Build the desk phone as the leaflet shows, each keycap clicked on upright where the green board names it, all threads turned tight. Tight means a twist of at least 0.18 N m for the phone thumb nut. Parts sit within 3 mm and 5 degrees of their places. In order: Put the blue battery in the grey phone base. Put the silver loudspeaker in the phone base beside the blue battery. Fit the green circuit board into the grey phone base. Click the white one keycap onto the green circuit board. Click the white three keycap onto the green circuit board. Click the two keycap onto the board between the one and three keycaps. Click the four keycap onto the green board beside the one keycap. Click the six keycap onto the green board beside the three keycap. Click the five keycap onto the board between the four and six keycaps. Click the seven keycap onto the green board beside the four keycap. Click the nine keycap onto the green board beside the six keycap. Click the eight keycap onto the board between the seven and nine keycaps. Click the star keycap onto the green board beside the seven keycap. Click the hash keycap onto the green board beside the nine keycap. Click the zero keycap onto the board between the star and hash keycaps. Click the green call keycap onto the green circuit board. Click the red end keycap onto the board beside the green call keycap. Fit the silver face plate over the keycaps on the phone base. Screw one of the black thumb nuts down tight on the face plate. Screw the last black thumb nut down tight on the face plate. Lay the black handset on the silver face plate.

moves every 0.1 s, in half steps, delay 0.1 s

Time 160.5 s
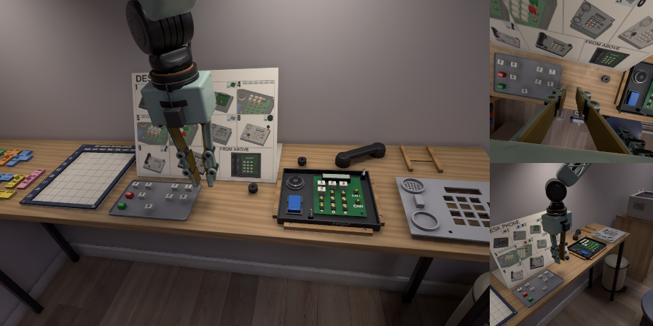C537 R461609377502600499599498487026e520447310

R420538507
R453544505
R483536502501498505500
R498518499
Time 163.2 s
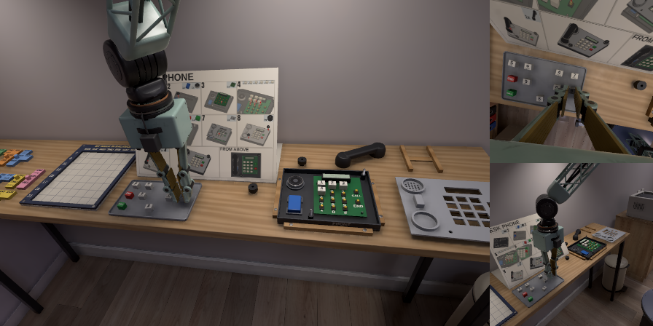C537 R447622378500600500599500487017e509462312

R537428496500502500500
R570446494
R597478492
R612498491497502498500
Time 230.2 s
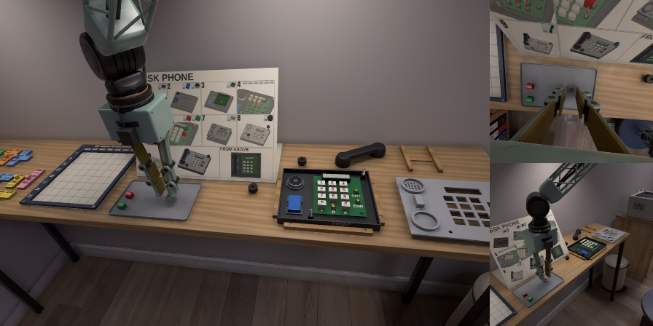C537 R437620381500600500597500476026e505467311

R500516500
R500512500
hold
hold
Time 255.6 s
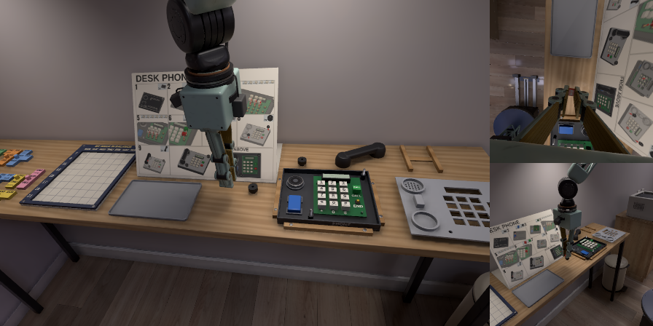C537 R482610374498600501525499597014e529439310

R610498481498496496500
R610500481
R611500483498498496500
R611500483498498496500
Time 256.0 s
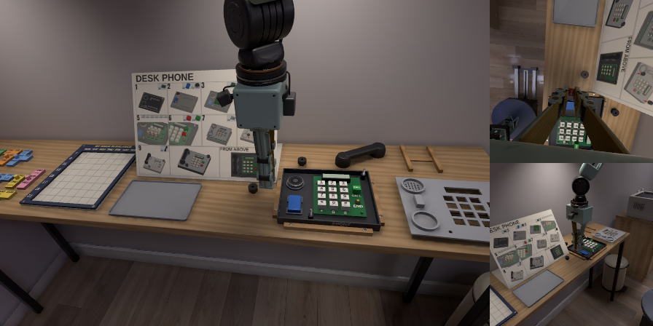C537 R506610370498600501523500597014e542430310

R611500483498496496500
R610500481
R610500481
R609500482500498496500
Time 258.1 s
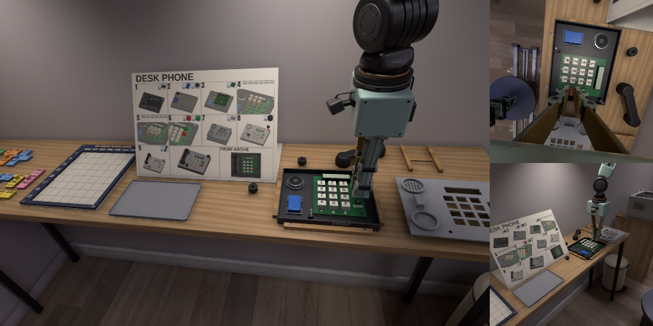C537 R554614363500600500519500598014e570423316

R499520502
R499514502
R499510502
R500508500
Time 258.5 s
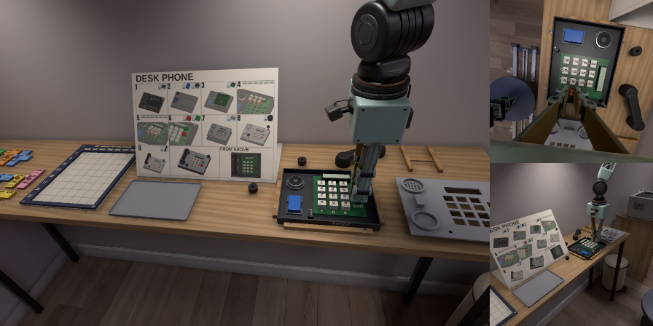C537 R553618363500600500519500598014e569425318

R500508500
R500512500
R500514500
R500516500
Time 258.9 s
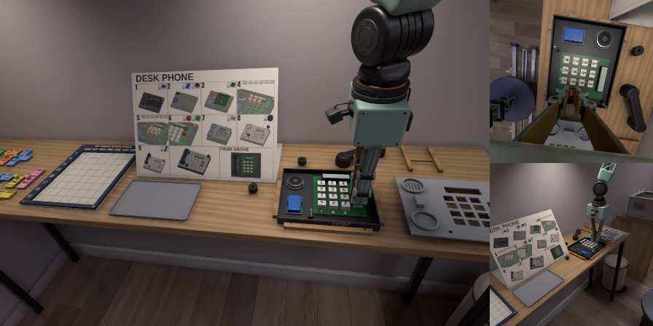C537 R554619362500600500519500598014e568426319

R499518502
hold
hold
R498522499
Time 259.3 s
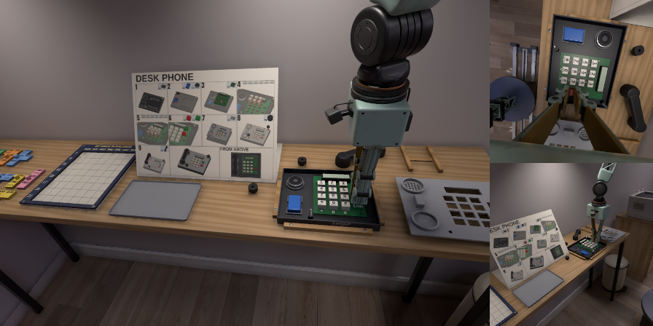C537 R554619363500600500519500598014e568426319

R500526500
R500526500
hold
hold
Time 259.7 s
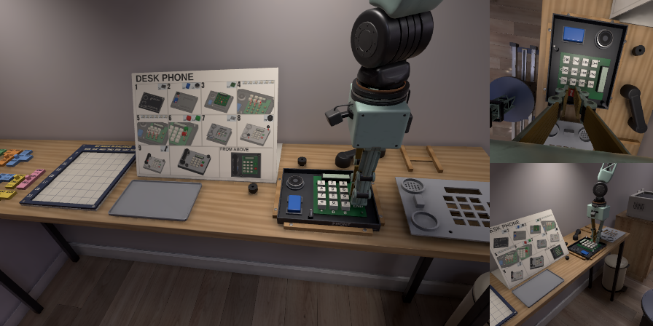C537 R554620363500600500519500598014e568427319

R500516500
R500512500
R500506500
R500502500500500500510
R500502500500500500506
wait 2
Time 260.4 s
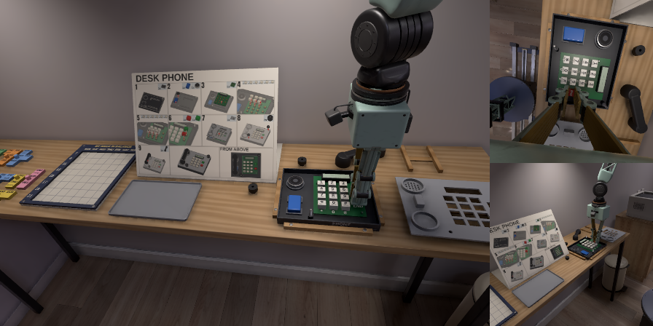C537 R554620363500600500519500598015e568427319

R500498500
R500482500
R500466500500502500500
R508452498500512500500
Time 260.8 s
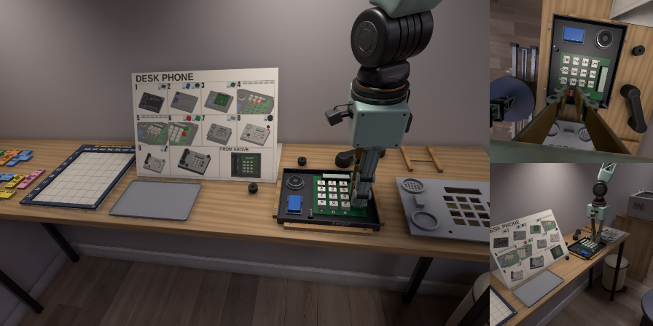C537 R554619363500600500519500598020e568426319

R517450498500526500510
R527462497500534500500
R529480498498538499500
R527494497498540499500
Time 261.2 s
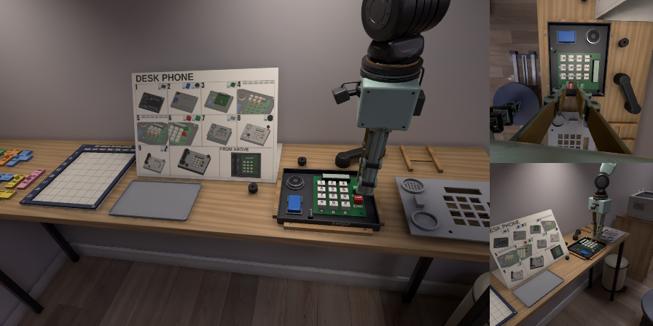C537 R557609362500600501534499594030e573419313

R527498497498540499500
R530498496500540500500
R529500498500540500500
R528500495500538500500
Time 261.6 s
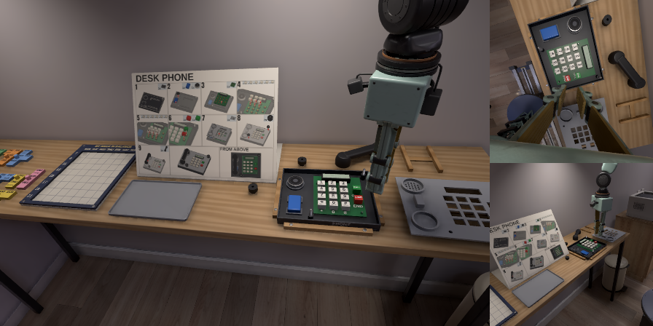C537 R563609362500600500560500580030e577417312

R528500495500538500500
R529502498498540499500
R529500498498540499500
R529500498499538497500
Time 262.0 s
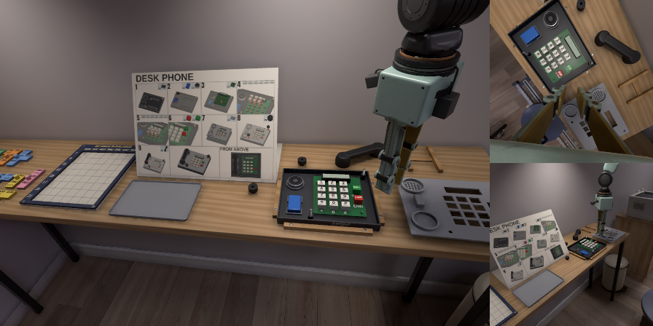C537 R569609361499600500581500559030e581417313

R530500496501538498500
R527500497500540500500
R530500496500540500500
R530500496500538500500
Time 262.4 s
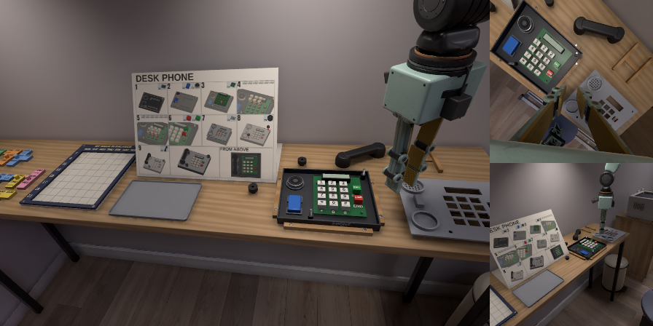C537 R575609360500600500594500533030e585416313

R530502496501538498500
R527504497499540497500
R527506497498540499500
R529518498500540500500
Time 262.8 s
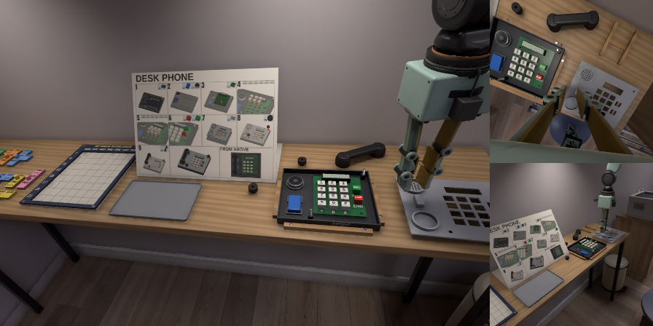C537 R581609360500600500600500505030e589416313

R527528497500536500500
R517532498501524498500
R510528499499512497500
R504518498
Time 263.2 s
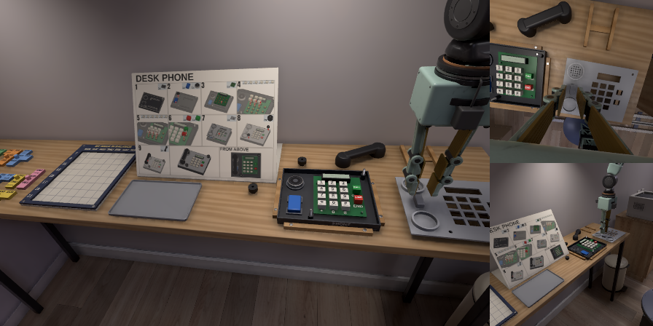C537 R586614359500600500598500480030e592419317

R500508500500500500500
hold
hold
hold
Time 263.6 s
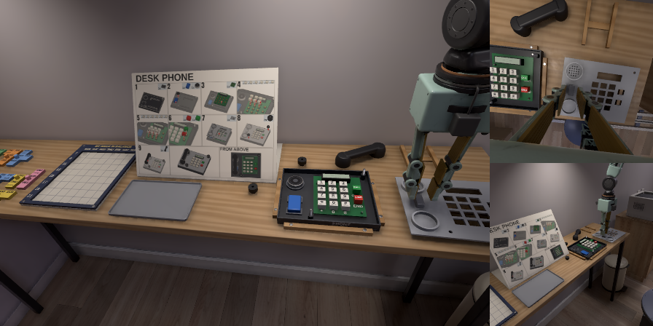C537 R586616359500600500598500478030e592421319

hold
R500514500
R500528500
R500532500
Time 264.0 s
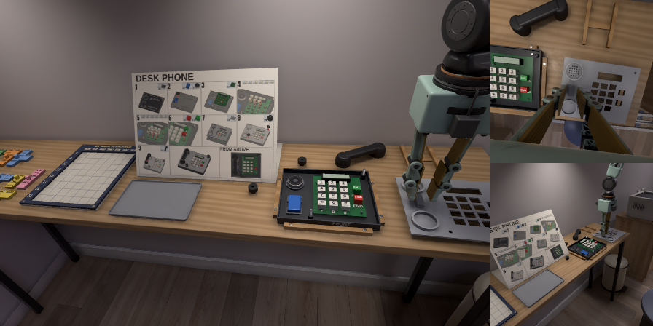C537 R586618359500600500598500478030e592421320

R501524498
R501514498
R500506500
hold
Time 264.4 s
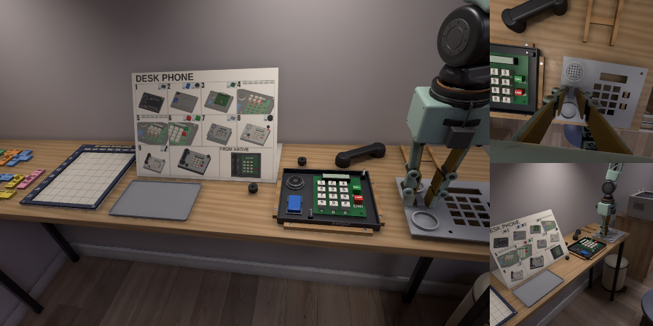C537 R586622359500600500598500478030e591425324

R500500500500500500470
hold
hold
hold
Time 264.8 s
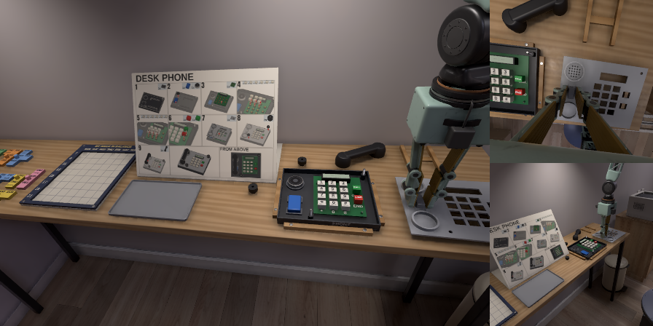C537 R586622359500600500598500478017e591425323

hold
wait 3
R500486500
R497468501
R489440503
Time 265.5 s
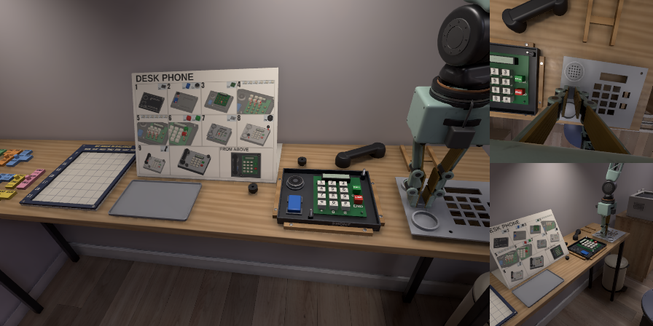C537 R586622359500600500598500478015e591425323

R473426507
R442442513
R413474519
R397498526498498499500
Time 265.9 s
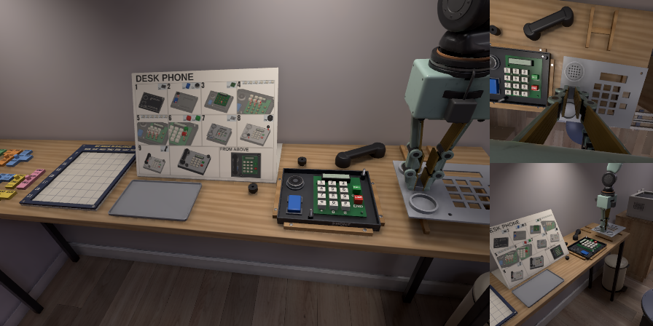C537 R581609360500600500598501478015e589416314

R395500525
R395498525
R395500525502498504500
R395500525502496504500
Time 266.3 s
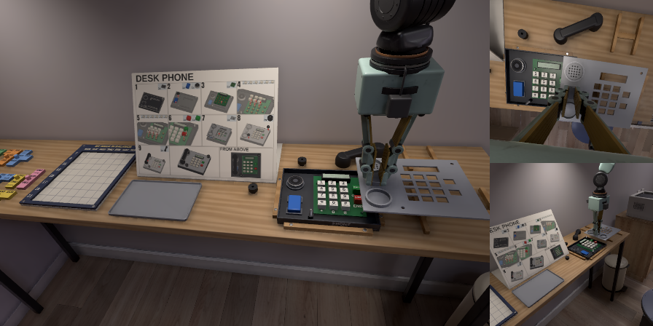C537 R559608365502600499598498479015e574419314

R395502525
R394500524
R395500525
R399506523501498503500
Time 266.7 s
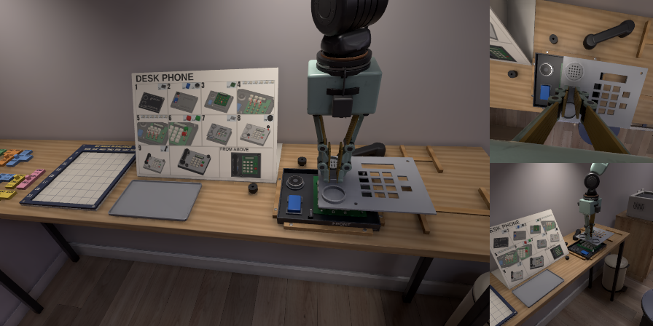C537 R537608370502600500598498480015e561424313

R409514521
R438524515502498504500
R470528508
R492518502
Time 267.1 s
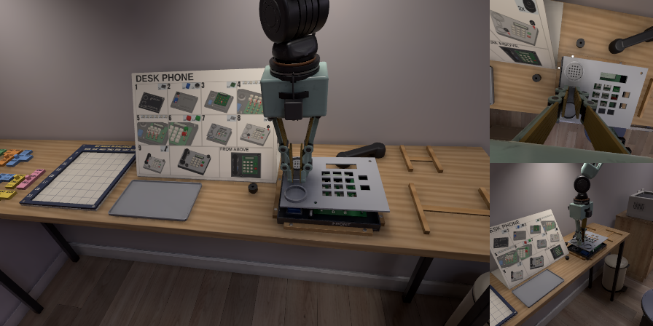C537 R519611374502600499598498481015e549430315

R500506500
hold
hold
hold
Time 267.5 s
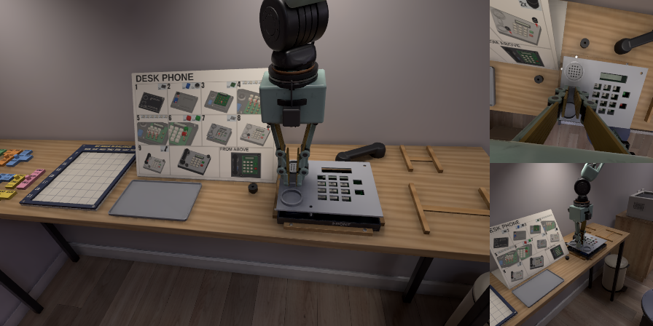C537 R518613375500600500598500482015e549431315

hold
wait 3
R500504500
R502508501
R502508501499500497500
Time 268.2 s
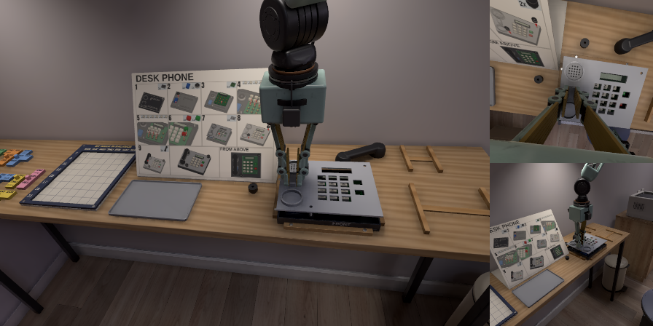C537 R518613375500600500598500482015e549432316

R500506500
R498508499
R500512500
R500514500
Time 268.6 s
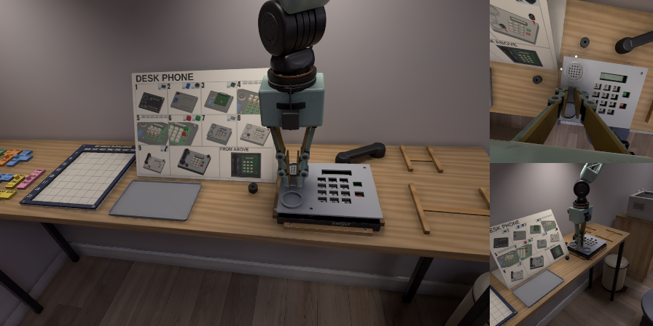C537 R518616375501600500598499482015e548433317

R500516500
R500516500
R502512501
hold
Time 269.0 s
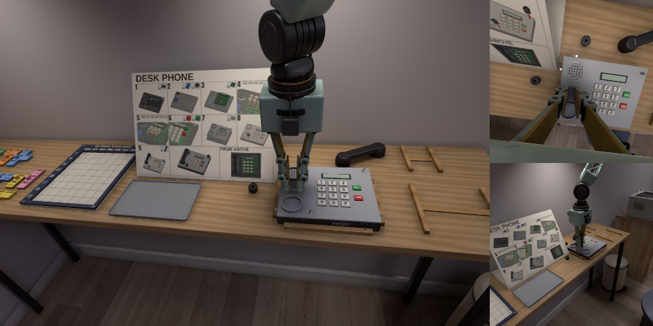C537 R518619375501600500598499482015e547435318

R500502500
R498502499500500500500
hold
hold
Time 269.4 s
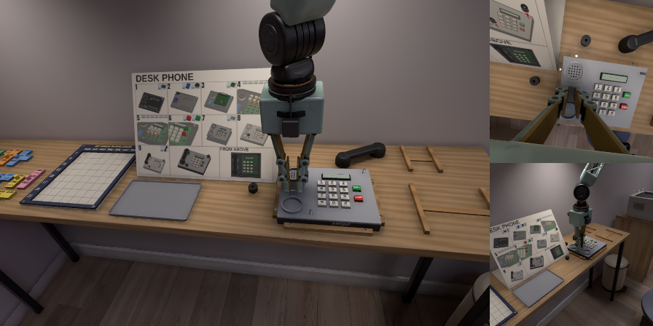C537 R518619375501600500598499481015e547436318

R500502500500500500510
hold
hold
hold
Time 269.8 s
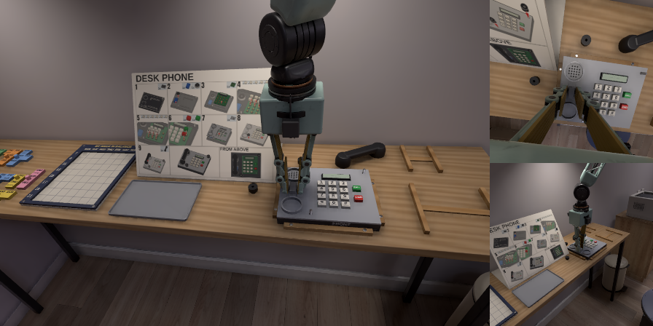C537 R518619375501600500598499481025e547436318

R500500500
R500486500
R497470501500498500500
R481450505500490500500
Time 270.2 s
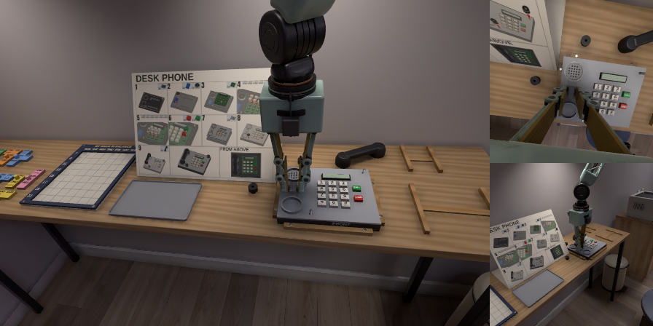C537 R518618375501600500598499482025e548435318

R461444512500480500513
R441460519500470500500
R431486523500464500500
R426504524498462499500
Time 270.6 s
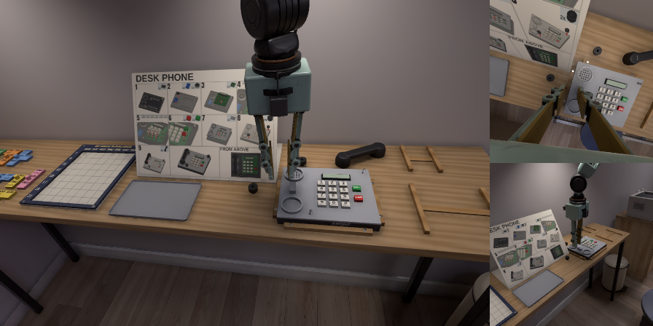C537 R509608378500600500600500498038e546431313

R427508522499462502500
R437528521501468503500
R453550517501476503500
R472550509501486503500
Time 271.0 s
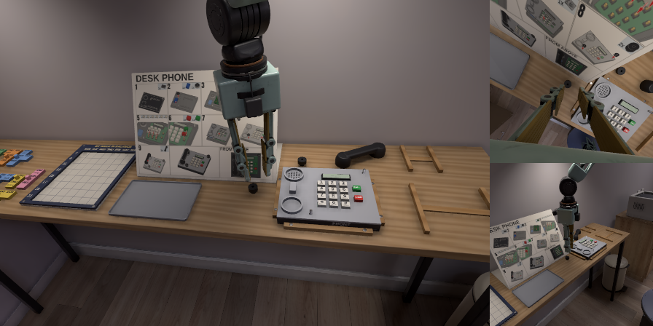C537 R495612382501600499597499523038e538439315

R490534501
R501516498
R502508501
hold
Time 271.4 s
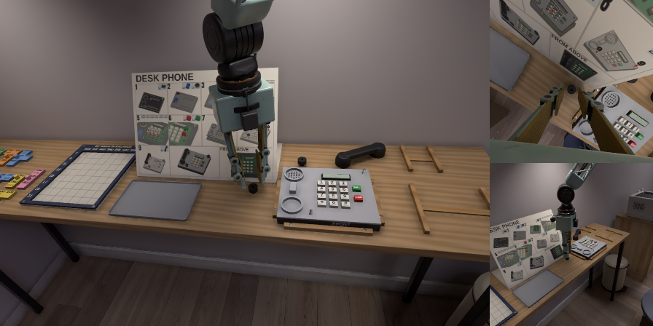C537 R493619383501600499596500527038e534445318

R500500500
hold
hold
R500512500
R500524500
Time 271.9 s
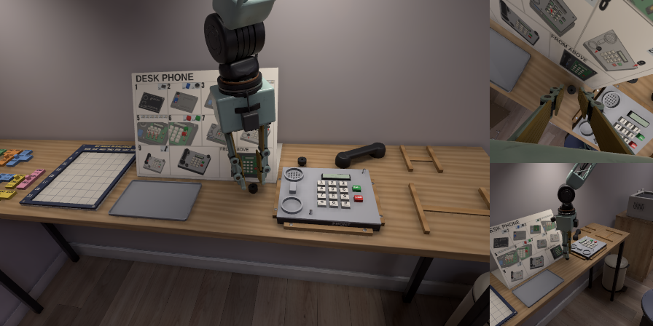C537 R493619383500600500596500527038e535445318

R500530500500498500500
R500522500
hold
R500504500
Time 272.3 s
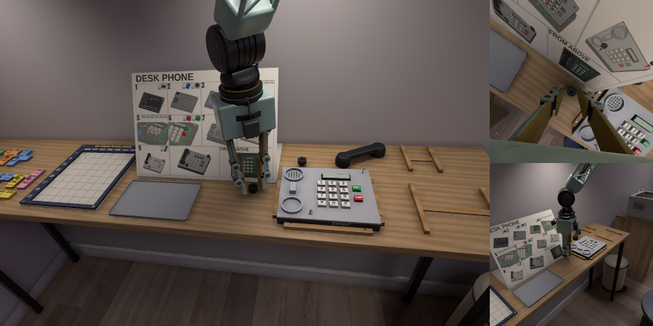C537 R493623383500600499596500528038e533448320

hold
R500500500502500501475
hold
R500500500500500500500
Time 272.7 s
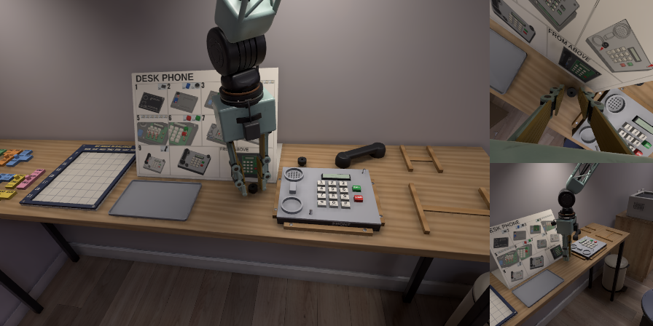C537 R493624383500600500596500528038e533448320

hold
hold
hold
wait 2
R500486500
